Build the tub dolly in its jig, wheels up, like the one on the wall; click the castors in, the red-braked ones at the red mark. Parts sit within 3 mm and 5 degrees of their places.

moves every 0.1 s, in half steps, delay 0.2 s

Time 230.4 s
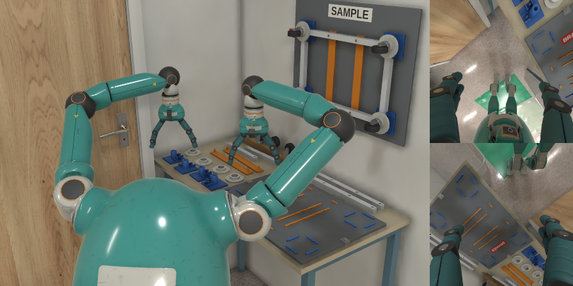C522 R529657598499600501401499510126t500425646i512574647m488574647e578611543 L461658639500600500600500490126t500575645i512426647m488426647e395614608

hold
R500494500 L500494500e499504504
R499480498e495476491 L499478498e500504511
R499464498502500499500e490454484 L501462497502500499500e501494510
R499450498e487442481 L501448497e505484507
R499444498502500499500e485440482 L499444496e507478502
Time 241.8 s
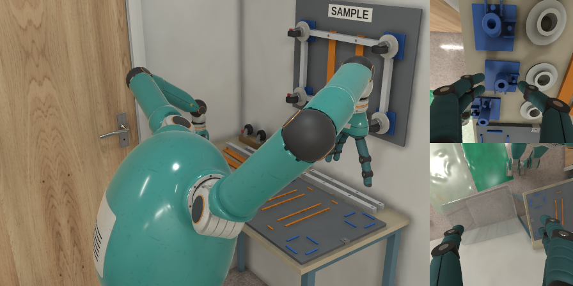C522 R580626513500600501467499594126t500425646i512574647m488574647e542580450 L480708708500600500584500554056t500537645i512464646m488464646e432609669

L505524496t500488500i500512500m500512500
L501526498t500489500i500512500m500512500
L500520500t500494498i500504499m500504499
L500510500t500486495i500510497m500510497
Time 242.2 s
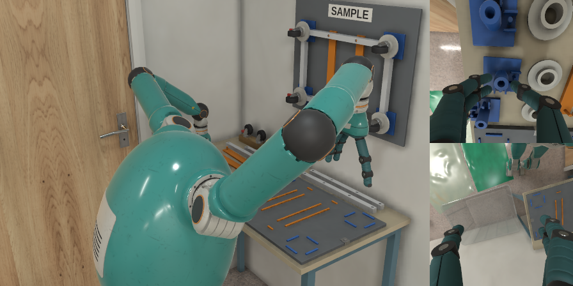C522 R580626513500600501467499594126t500425646i512574647m488574647e542580450 L481712706499600501584500554027t500522646i512478647m488478647e433610670

Lt500479490i500515494m500515494
Lt500479491i500517494m500516494
L500498500t500479491i500518494m500516494
L500482500t500485494i500514495m500511496
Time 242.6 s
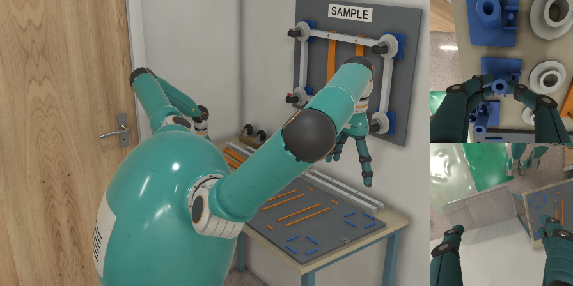C522 R580626513500600501467499594126t500425646i512574647m488574647e542580450 L481713706499600501584500554018t500517644i512481646m488483646e434610670

L501464498t500486495i500513496m500510497
L506444487
L515436472e469492481
L529450448t500484493i500515495m500512496e478496486
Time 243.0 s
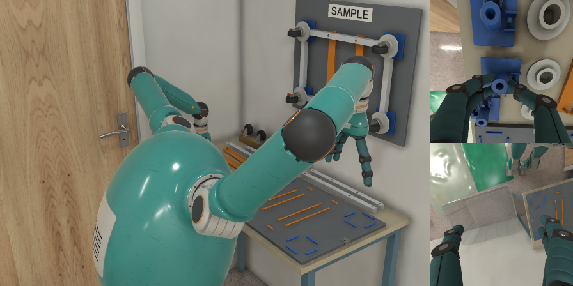C522 R580626513500600501467499594126t500425646i512574647m488574647e542580450 L482708705499600501584500554018t500517645i512481646m488483646e433609669

L544472424t500482492i500517494m500514495e494496494
L551490409497498501500t500479490i500518493m500516494e506500501
L555496405e515502509
L556500403498498499500m500515494e523506516
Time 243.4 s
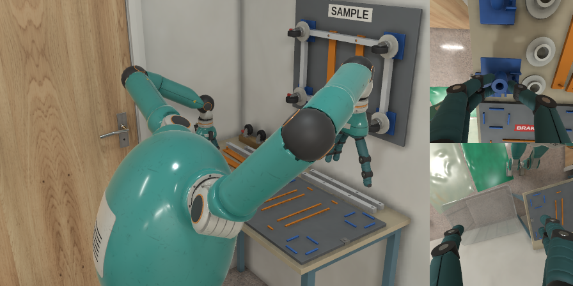C522 R580626513500600501467499594126t500425646i512574647m488574647e542580450 L489699693499600501584500554018t500517645i512482646m488483646e428607666

L555500402
L554500404
L552504407498498499500
L544518424
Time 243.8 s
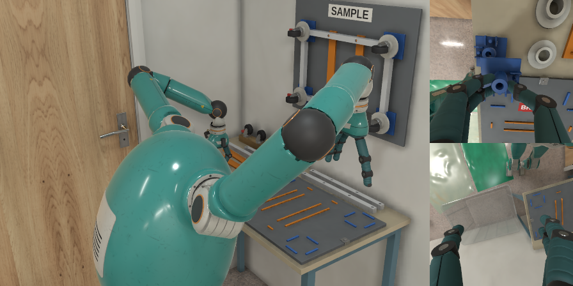C522 R580626513501600501467499594126t500425646i512574647m488574647e542580450 L501699672500600501583500555017t500517645i512482646m488483646e433609669

L532532444
L516536470
L505532489
L501518498
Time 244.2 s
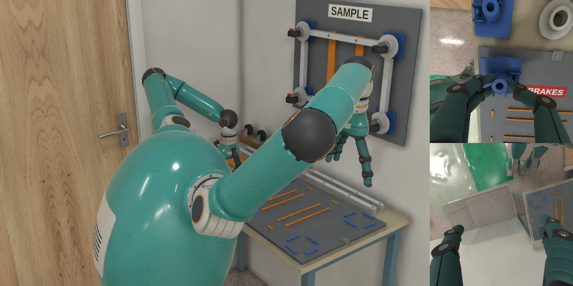C522 R580626513500600501467499594126t500425646i512574647m488574647e542580450 L509704657500600500583500556017t500517645i512482646m488483646e445612675

hold
L500500500
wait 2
L503506502499504502500
L508512502501508503500
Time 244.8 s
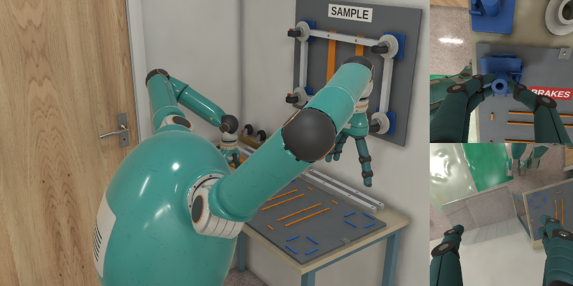C522 R580626513501600501467499594126t500425646i512574647m488574647e542580450 L510707656500600500583500556017t500517645i512482646m488483646e448613676

L506516501
L502516501
L499510502
hold
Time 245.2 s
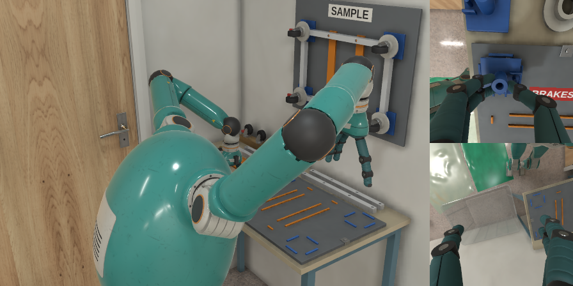C522 R580626513500600501467499594126t500425646i512574647m488574647e542580450 L511710657499600501585501553017t500517644i512482646m488484646e450615677

L500502500
Lt500480491i500519492
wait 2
Lt500490496i500510497m500507498
L500500500t500499500i500500501m500501500
Lt500501500i500499500m500499500
Lt500502500i500497500m500497500
L500500500t500503500i500497500m500496500
L500496500t500509500i500492500m500491500
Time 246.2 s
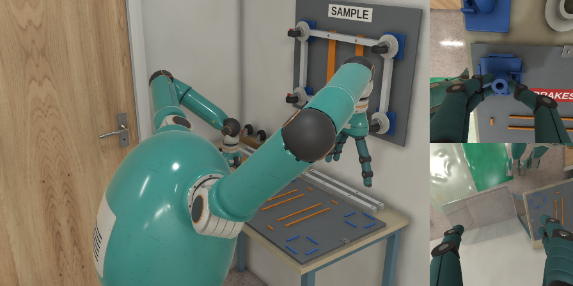C522 R580626513500600501467499594126t500425646i512574647m488574647e542580450 L511710657499600500585501553021t500519645i512480647m488482646e451615678

L499482502t500518500i500485500m500483500
L495468509500498500500t500515500i500487500
L483470527502494501500m500490500
L468478549505488503500
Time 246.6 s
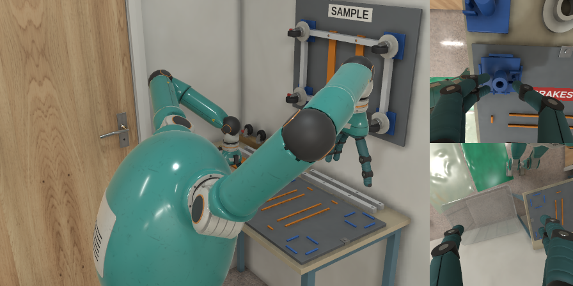C522 R580626513500600501467499594126t500425646i512574647m488574647e542580450 L511708657499600500585501553044t500531645i512470647m488471646e450614677

L455490571507482504500
L445498586507480504500e453486476
L439500592508478507500e457490478
L439498592508478507500e466492482
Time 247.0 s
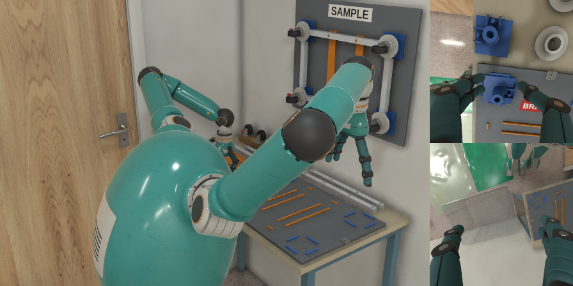C522 R580626513500600501467499594126t500425646i512574647m488574647e542580450 L503704669496600504579500562055t500537645i512464647m488464646e441610673

L441500593508478507500
L441500593508478507500
L439500592506478509500
L441498593508478507500
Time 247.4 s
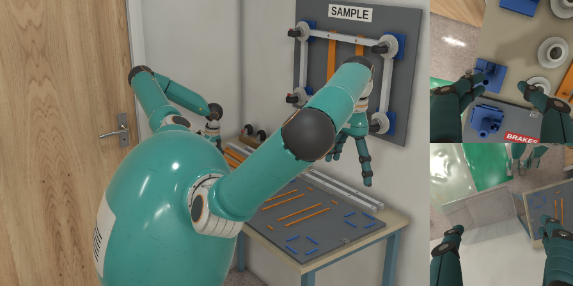C522 R580626513501600501467499594126t500425646i512574647m488574647e542580450 L489704689491599508567501574055t500537645i512464647m488464646e433608669

L441500593508478507500
L441500593506476509500e508510507
L441500593506476509500
L443500594506478509500
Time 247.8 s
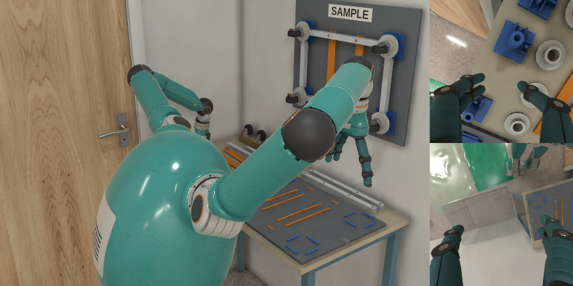C522 R580626513501600501467499594126t500425646i512574647m488574647e542580450 L476704710484598510554501584055t500537645i512464647m488464646e433607669

L441500593505478510500
L441500593505478510500
L441500593505478510500
L442500591505480510500
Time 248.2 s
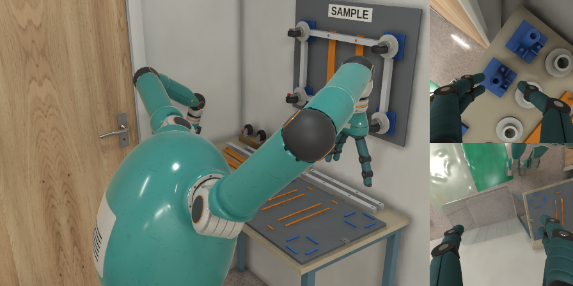C522 R580626513501600501467499594126t500425646i512574647m488574647e542580450 L463704730475596509538501592055t500537645i512464647m488464646e438610672

L449502579505482508500
L459504564503484507500
L476512539
L490520520503496502500
